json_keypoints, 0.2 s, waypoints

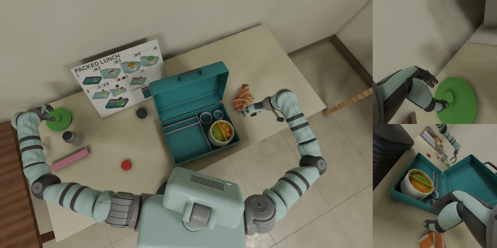R 541 -275 912, 0 0 -100, 0 100 0, 24, tips 13 21 105, 17 57 106, 3 58 105. L 476 717 867, 1 -1 -100, -90 -43 0, 43, tips 13 -11 105, 18 -67 105, 3 -68 105. Base. Camera 158 59 1823, 32 -2 -95, 6 -100 5
{"right": {"points": [541.2, -275.2, 1031.6, 541.3, -297.3, 911.6, 541.3, -253.4, 911.6], "thumb": [13.0, 21.1, 104.5], "index": [17.4, 57.4, 105.5], "middle": [3.3, 57.7, 105.4]}, "left": {"points": [475.2, 717.7, 986.6, 447.3, 703.2, 866.6, 504.7, 730.2, 866.7], "thumb": [12.6, -11.4, 104.7], "index": [17.9, -67.4, 105.1], "middle": [3.2, -67.5, 105.2]}, "base": [0.0, 0.0, 0.000]}

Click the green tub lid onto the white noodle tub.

{"right": {"points": [541.2, -275.6, 1031.6, 541.2, -297.7, 911.6, 541.2, -253.3, 911.6], "thumb": [13.1, 21.0, 104.6], "index": [17.4, 57.5, 105.6], "middle": [3.3, 57.6, 105.4]}, "left": {"points": [476.1, 724.9, 972.6, 448.0, 710.7, 852.5, 504.6, 739.1, 852.6], "thumb": [12.7, -12.0, 104.7], "index": [17.9, -66.6, 105.1], "middle": [3.2, -66.7, 105.2]}}
